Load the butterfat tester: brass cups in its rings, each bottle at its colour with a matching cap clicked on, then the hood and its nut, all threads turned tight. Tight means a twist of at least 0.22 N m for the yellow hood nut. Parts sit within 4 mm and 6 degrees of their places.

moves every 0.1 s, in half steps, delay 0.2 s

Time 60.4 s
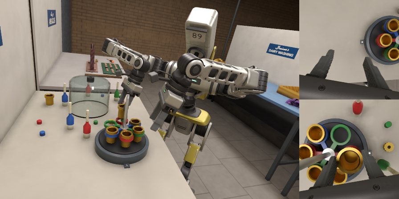C523 R483600450471594482447500585051e452543514 L515577382466594499497500600060e600536410

R500506500
R499514502
R499518502
R500520500
R502526501
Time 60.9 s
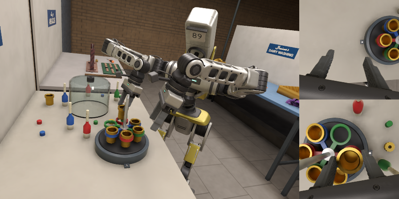C523 R483602450471594482447500585051e451544514 L515577382466594499497500600060e600536410

R500532500
R500536500
R500536500
R500532500
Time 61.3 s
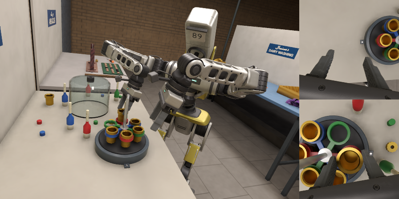C523 R483608450471594482447500585051e451547513 L515577382466594499497500600060e600536410

R500526500
R500518500
R500510500500500500510
R500504500
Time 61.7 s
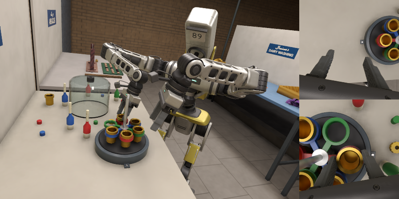C523 R483615450471594482447500585051e450550512 L515577382466594499497500600060e600536410

hold
hold
hold
hold
R500484500e500486504
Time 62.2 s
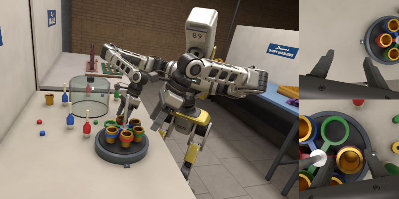C523 R483616450471594482447500585061e450550512 L515577382466594499497500600060e600536410

R496466503e501480512
R480448513499500502500e496482536
R461438525e492490561
R441442538e492496583
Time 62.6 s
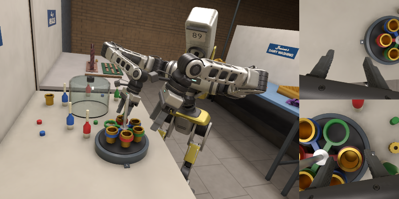C523 R481609451470594482447500585061e450547515 L515577382466594499497500600060e600536410

R426452546
R416462548499498502500
R412468548
R410472547
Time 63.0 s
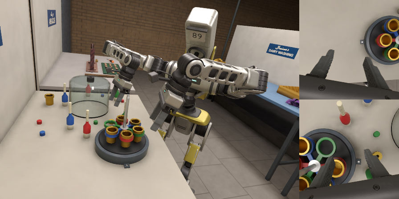C523 R466598461470594481447500585061e449549535 L515577382466594499497500600060e600536410

R408476546499500502500
R406480545
R405482544499498502507
R405486543
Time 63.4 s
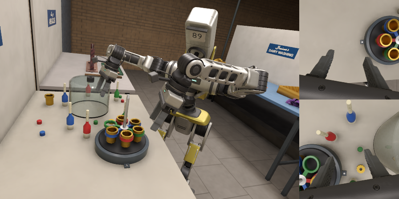C523 R446593471470593480446501584061e452557551 L515577382466594499497500600060e600536410

R404488540501500503500
R403492539500500504500
R402496536
R400500535498500504500
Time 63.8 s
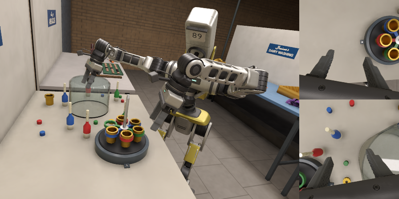C523 R424590480469593480445500584068e454561558 L515577382466594499497500600060e600536410

R399504533
R400510531498502504500
R403518530
R406530532498500504500
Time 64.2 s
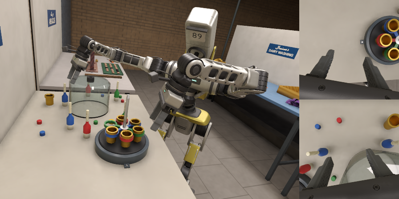C523 R402591487468592479446501584068e454562559 L515577382466594499497500600060e600536410

R409540531497500505500
R416550534
R425558539500502504500
R432566542
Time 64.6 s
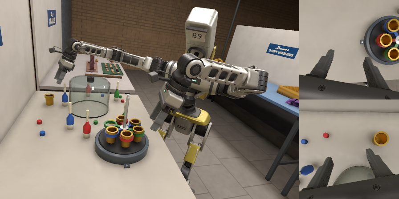C523 R383599495466591478446501584068e453561556 L515577382466594499497500600060e600536410

R439570546499502502500
R447568549e495498484
R456562548e494498481 Le500496500
R468548538e496502480
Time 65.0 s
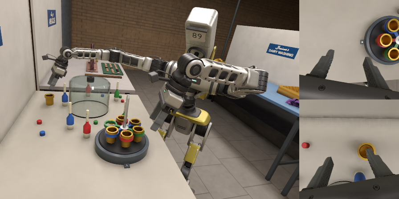C523 R369614505465591478447500585068e452561552 L515577382466594499497500600060e600535410

R480530523499502502500e496506485
R490516511e499502493
Re499500497
R500500500
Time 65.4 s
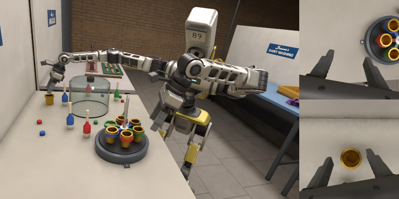C523 R364622511464591478448500585068e451562549 L515577382466594499496500600060e600535410

hold
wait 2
R501512498
R502526496
R501534498
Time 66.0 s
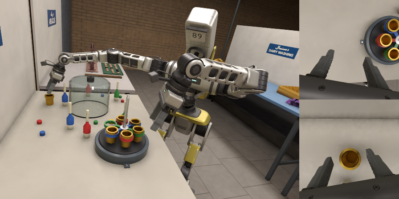C523 R364622511464591478448500585068e451562549 L515577382466594499497500600060e600535410

R500532500
R502522501
R500512500500498500460
R500506500500498500460
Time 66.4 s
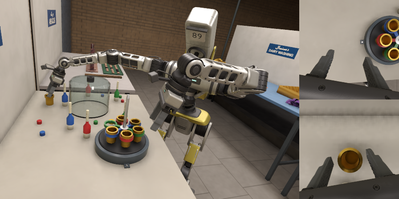C523 R364629511464591478448500585068e450563548 L515577382466594499497500600060e600535410

R500504500500500500460
R500504500500500500490
R500504500500500500490
R500504500500500500490
hold
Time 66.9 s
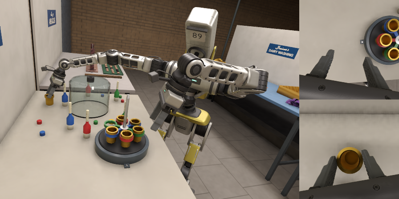C523 R364629511464590478447500585051e450563548 L515577382466594499497500600060e600535410

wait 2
R500488500
R502468496501498498500
R508440488500490500500
R520422478500482500500
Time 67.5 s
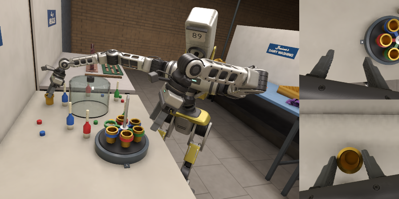C523 R364627511464591478447500585051e450563548 L515577382466594499497500600060e600535410

R536422462500476500500
R552432445500472500500
R566450434500472500500
R574464432498472499500
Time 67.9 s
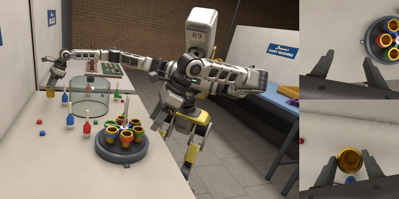C523 R372611503468591472433499575051e452561554 L515577382466594499497500600060e600535410

R578474432498472499500
R582480433500472500500
R587486436501474498500
R588490439499476497500
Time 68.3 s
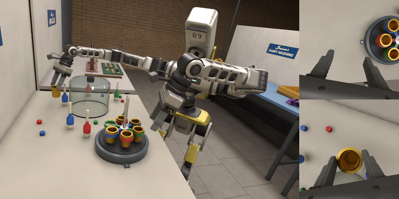C523 R389604488474590466419499559051e454562558 L515577382466594499497500600060e600535410

R589492441498478499500
R593492443500478500500
R594494446501478498500
R595494449499478497500
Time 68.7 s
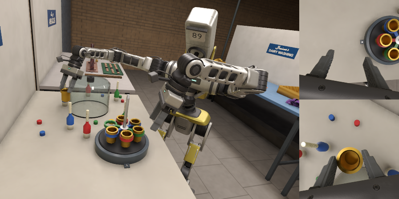C523 R409602475481591462410499544051e454562559 L515577382466594499497500600060e600535410

R595494451498480499500
R595492453500480500500
R596492454500480500500
R596494454500482500500e491482473 Le500500500
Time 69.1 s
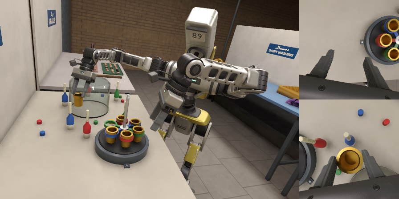C523 R429601464487591460405500530051e453562556 L515577382466594499497500600060e600535410

R595492453500482500500e490474466
R594490450498480499500
R593496448501480498500
R588498443501480498500
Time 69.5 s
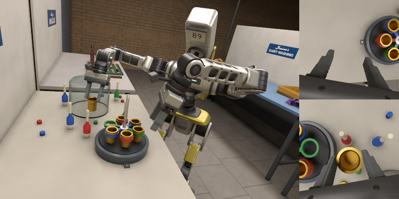C523 R450599454493590458401499516051e451557549 L515577382466594499497500600060e600536410

R581500440500480500500
R571500442498482499500
R553500452498486499500
R532502467500492500500
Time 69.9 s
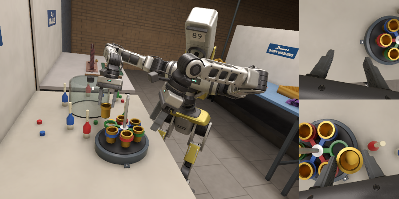C523 R468599441499591458400500501051e449551534 L515577382466594499496500600060e600535410

R514500485500496500500
Re502492496
hold
hold
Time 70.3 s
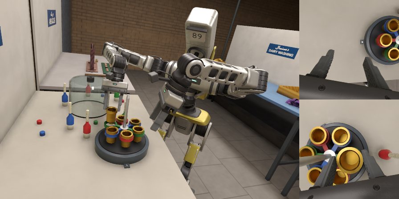C523 R473600437501591458400500497051e449549529 L515577382466594499497500600060e600536410

R500508500
R500514500
R500518500
R500520500
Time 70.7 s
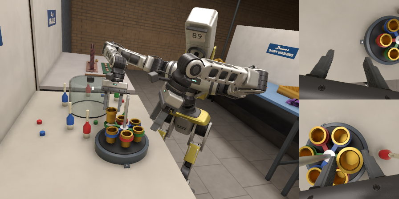C523 R473601437501591458400500497051e449549529 L515577382466594499497500600060e600536410

R500526500
R500532500
R499538502
R502538501
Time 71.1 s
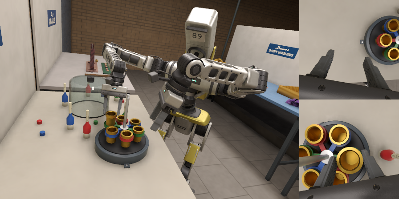C523 R473607437501591458400500497051e448551528 L515577382466594499497500600060e600536410

R500532500
R500526500
R500518500
R500510500500500500510
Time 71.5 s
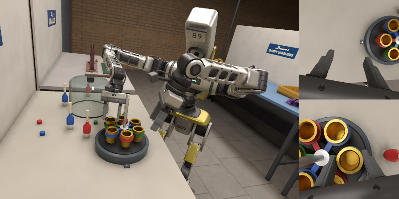C523 R473614437501591458400500497051e448554528 L515577382466594499497500600060e600536410

R500504500500500500509
hold
hold
hold
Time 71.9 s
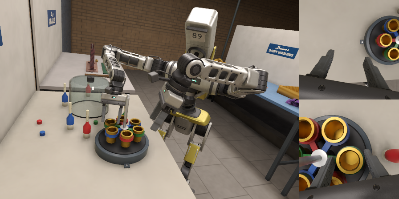C523 R473616437501591458400500497060e448554527 L515577382466594499497500600060e600536410

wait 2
R500484500
R496468503
R479460510504508500500
R456462521512516499500e503484513
R430464533519522498500e503484517
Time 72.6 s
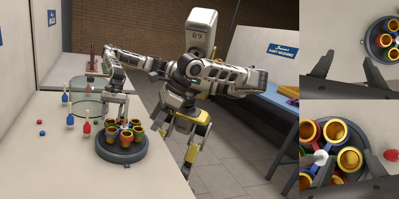C523 R472611438501591458400500498060e448553529 L515577382466594499497500600060e600536410

R411466541521526497480e503488517
R401472543524528496500
R399478542524528496500
R399482537525526495500
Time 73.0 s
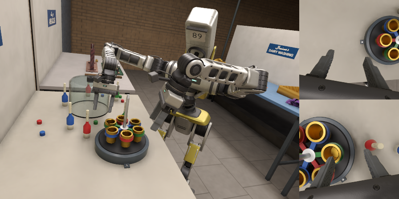C523 R456603445496596471401501515041e449550532 L515577382466594499497500600060e600535410

R397486532525526495500
R401496525523526494500
R408502519519524494500e502488454
R427506513513520495500
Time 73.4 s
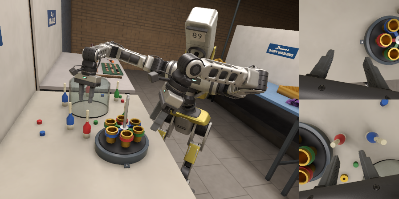C523 R433600453497599490406501535040e449549528 L515577382466594499497500600060e600535410

R452506507508514497500
R476506504504506500500
hold
hold
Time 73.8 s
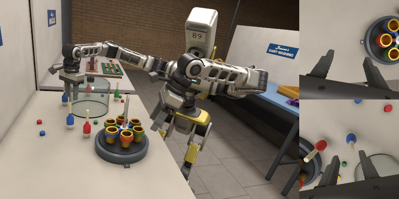C523 R420601455501600500412501547040e449548521 L515577382466594499496500600060e600535410

hold
R501512498
R501524498
R500536500
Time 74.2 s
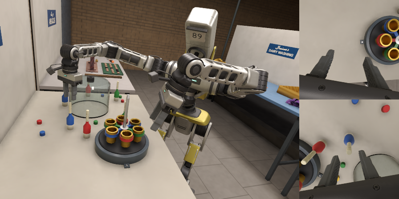C523 R419601455500600500412500547040e449548521 L515577382466594499497500600060e600535410

R500542500
R502540501
R500532500
R500522500
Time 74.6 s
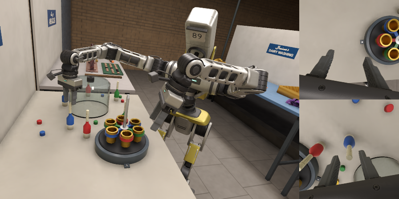C523 R419609455500600500412500547040e449551521 L515577382466594499497500600060e600535410

R500512500500502500460
R500506500
R500502500500500500500
hold
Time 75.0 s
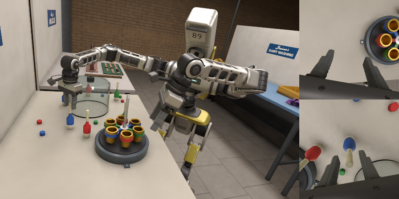C523 R420613455500600500412500548040e449552521 L515577382466594499497500600060e600535410

R500500500
hold
hold
hold
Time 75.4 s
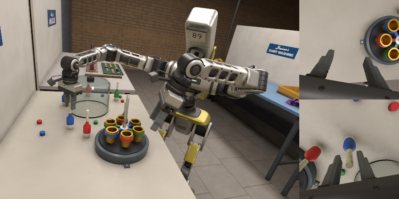C523 R420614455500600500412500547012e449552521 L515577382466594499497500600060e600535410

hold
R500484500
R502468496
R509458478500502500500
R519456456500504500500
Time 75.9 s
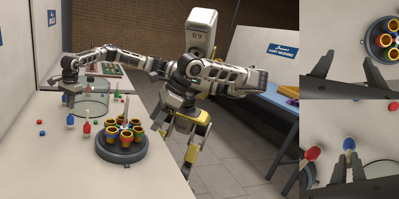C523 R419611455500600500412500548012e449551521 L515577382466594499497500600060e600535410

R532454435500508500500
R544452424500510500500
R554452422500512500500
R560450429500514500500e527468440
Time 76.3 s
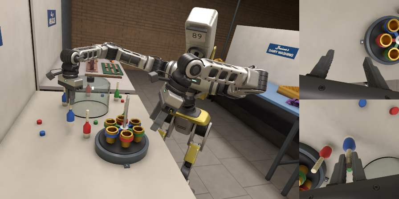C523 R425602444500600500414500551012e451547510 L515577382466594499497500600060e600535410

R566448439500516500500
R575446448500518500500
R582448460500518500500
R588448472500516500500
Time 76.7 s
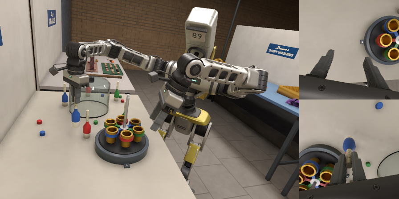C523 R439591430500600500421500561012e457541498 L515577382466594499497500600060e600535410

R593456483500514500500
R598468491500510500500
R597482492
R593496492
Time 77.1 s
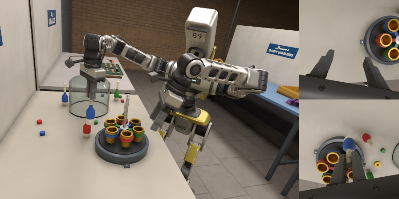C523 R458581424499600500428499569012e461535496 L515577382466594499497500600060e600535410

R571506492499498497500e512488488
R544510493499496497500
R520508496
R507502499500498500500
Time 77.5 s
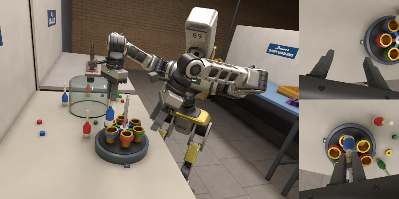C523 R476580423500600500428500569012e464532493 L515577382466594499496500600060e600536410

R500500500
hold
hold
hold
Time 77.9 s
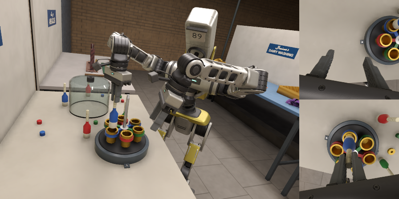C523 R477581422500600500427500568012e464532493 L515577382466594499497500600060e600536410

R499506502
R499514502
R497520501
R500524500
R500530500
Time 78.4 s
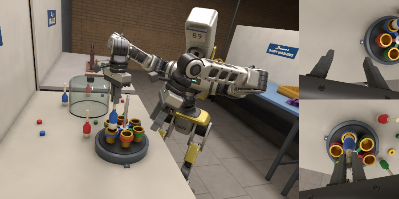C523 R477583422500600500427500569012e463533493 L515577382466594499497500600060e600536410

R500536500
R500542500
R500544500
R500538500
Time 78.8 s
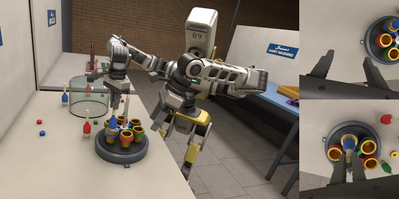C523 R477591422500600500427500568012e462537493 L515577382466594499497500600060e600536410

R500530500
R500520500
R500512500500500500518
hold
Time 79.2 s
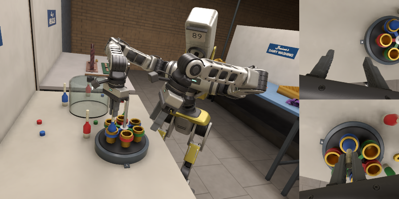C523 R477598422500600500427500569012e461539493 L515577382466594499497500600060e600536410

hold
hold
hold
hold
hold
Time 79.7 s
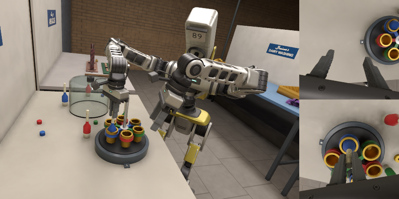C523 R477599422500600500427500569030e461540493 L515577382466594499497500600060e600536410

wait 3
R500484500
R500466500
R498452504500502500500
R490452511502504501500
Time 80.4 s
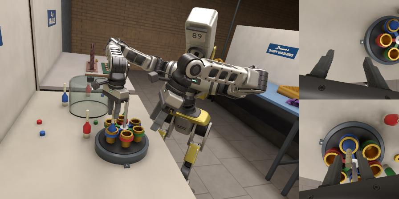C523 R477596422500600499427500569030e461538493 L515577382466594499497500600060e600536410

R468464529500510500500
R447480549499514502500
R429492563499516502500e470500570
R422500568500516500500e470506574
